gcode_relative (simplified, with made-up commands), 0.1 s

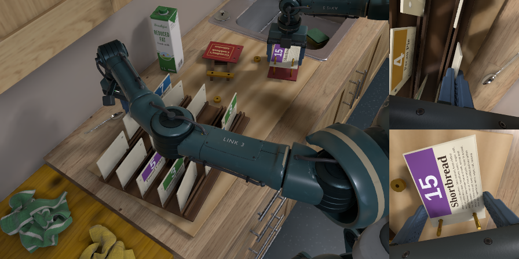R 593 -63 69, 0 0 -100, -67 -74 0, 89. L 581 470 110, 0 -1 -100, 78 63 0, 2. Base. Camera -187 559 878, 61 -22 -76, -43 -90 -8

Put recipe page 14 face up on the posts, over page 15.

T1 G91 G1 X-0.2 Y0.0 Z-9.0 A0.0 B0.0 C0.0 S83.2
T2 G91 G1 X-0.1 Y0.0 Z12.6 A0.0 B0.0 C0.0 S0.4
